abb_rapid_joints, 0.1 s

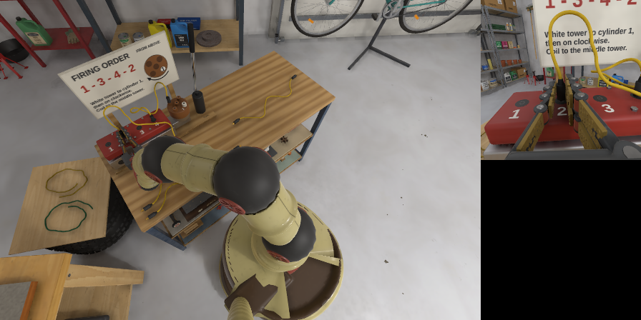R joints -24 31 75 49 -151 67 -12, 797 213 150, 100 -4 -1, -4 -100 0, 15. Torso joints 267. Base. Camera 28 154 959, 37 -30 -88, -62 -79 0
MoveAbsJ [-24.4,30.9,74.6,49.1,-151.2,67.3,-11.6], vmax, fine, tool0;
g_MoveTo 15.3;
Set_torso [266.7];
Set_base [0.0,0.0,0.0];

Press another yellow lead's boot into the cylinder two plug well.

MoveAbsJ [-24.3,32.7,74.3,48.2,-151.3,67.1,-11.3], vmax, fine, tool0;
g_MoveTo 0.3;
Set_base [-0.1,0.1,0.0];
